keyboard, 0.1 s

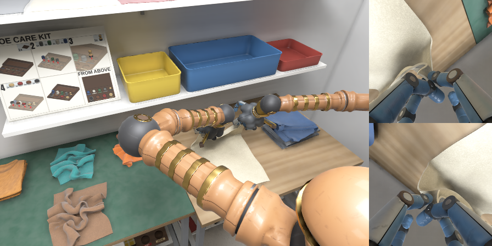R 297 782 957, -21 80 56, -94 0 -34, 2, tips 0 -7 176, -21 0 142, -1 14 177, -72 0 179. L 99 781 886, -21 80 56, -94 0 -34, 1, tips 0 6 176, -21 0 142, 0 -15 178, -72 0 179. Base. Camera 920, 0 64 77, 100 -1 0

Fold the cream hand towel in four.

R> d3 r4 s8 x2 L> d3 r5 s8 k1 x1
